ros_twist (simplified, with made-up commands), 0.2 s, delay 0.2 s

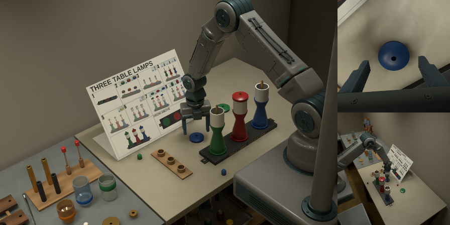R 569 15 825, 0 1 -100, -51 -86 -1, 79. Base. Camera -512 909 1899, 67 -48 -57, -62 -78 -7

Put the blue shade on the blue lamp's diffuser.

twist: {linear: {x: 0.000, y: 0.000, z: -0.058}, angular: {x: 0.00, y: 0.00, z: 0.00}}
gripper: {position: 0.079}
cmd_vel: {linear: {x: 0.000, y: 0.000}, angular: {z: 0.00}}
